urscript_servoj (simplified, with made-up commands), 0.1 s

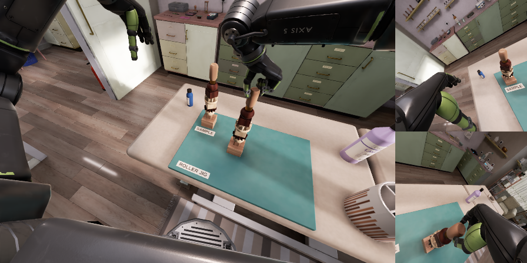R joints 125 11 -116 85 -82 102 -50, 510 -108 349, 0 0 -100, 37 -93 0, 16, tips 15 24 124, 15 67 125, 7 43 67, -10 40 60, -21 39 54. L joints 103 47 -65 93 74 -98 41, 533 248 456, 0 0 -100, -100 0 0, 96, tips 15 12 123, 21 -106 124, 4 -106 125, -13 -107 122, -28 -104 102. Torso joints 405. Camera 98 14 630, 62 10 -77, 16 -99 0
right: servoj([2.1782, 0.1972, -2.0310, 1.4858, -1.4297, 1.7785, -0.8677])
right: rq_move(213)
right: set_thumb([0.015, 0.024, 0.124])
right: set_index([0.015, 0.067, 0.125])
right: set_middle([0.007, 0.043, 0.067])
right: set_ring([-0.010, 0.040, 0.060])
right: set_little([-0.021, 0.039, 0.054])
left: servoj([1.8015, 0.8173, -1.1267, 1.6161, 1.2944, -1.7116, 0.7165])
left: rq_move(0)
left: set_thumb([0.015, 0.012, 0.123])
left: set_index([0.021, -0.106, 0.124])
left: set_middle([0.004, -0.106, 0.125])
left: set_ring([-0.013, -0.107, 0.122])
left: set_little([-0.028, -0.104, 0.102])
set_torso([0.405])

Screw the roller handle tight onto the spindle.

right: servoj([2.1149, 0.0770, -2.0785, 1.1998, -1.2355, 1.9578, -0.5872])
right: rq_move(252)
right: set_thumb([0.017, 0.038, 0.121])
right: set_index([0.017, 0.055, 0.122])
right: set_middle([0.007, 0.043, 0.065])
right: set_ring([-0.010, 0.041, 0.058])
right: set_little([-0.021, 0.039, 0.053])
left: servoj([1.8013, 0.8160, -1.1269, 1.6158, 1.2943, -1.7114, 0.7174])
